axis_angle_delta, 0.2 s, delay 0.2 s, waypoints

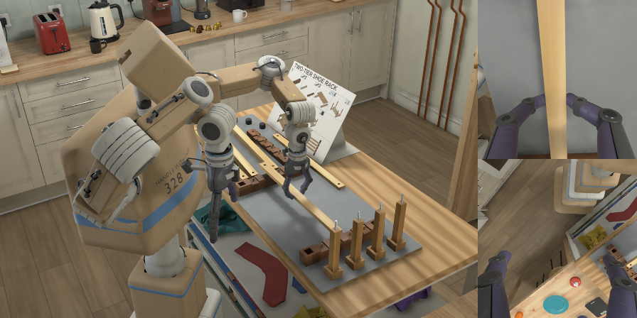R 284 -200 409, 0 0 -100, 0 100 0, 126, tips 0 -74 146, 0 74 147. L 339 361 85, 0 1 -100, 71 71 0, 21, tips 0 17 145, 0 -20 146. Base. Camera 629 -1106 1161, -27 80 -53, 96 29 -5

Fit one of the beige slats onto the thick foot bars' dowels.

right position: 0.0 0.0 0.0; rotation: 0.81 -0.57 -0.14 0.1; index: 0.0 0.0 0.0
left position: 0.1 -1.8 -0.4; rotation: -0.91 -0.40 0.12 0.6; gripper: 0.7; thumb: 0.0 -3.2 -1.8; index: 0.0 4.6 -3.0
base: 0.0 0.0 0.0
